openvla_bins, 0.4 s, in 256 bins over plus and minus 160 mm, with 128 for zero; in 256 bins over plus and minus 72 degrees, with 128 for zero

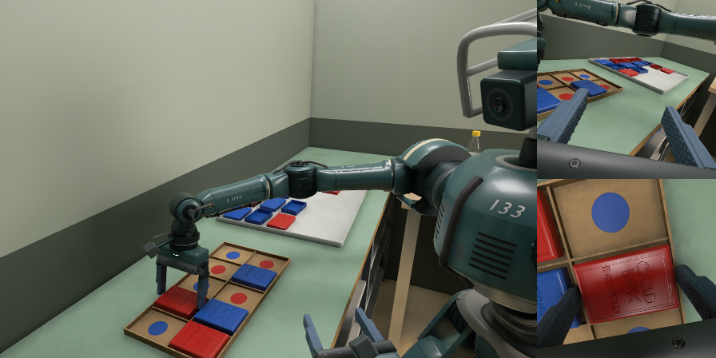R -204 270 777, -10 98 15, -90 -15 40, 103. L 109 233 552, -17 -34 93, 99 -6 16, 80. Base. Camera 549, 0 -94 -34

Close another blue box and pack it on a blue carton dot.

128 120 125 128 128 128 255 128 128 128 128 128 128 184 128 128 128
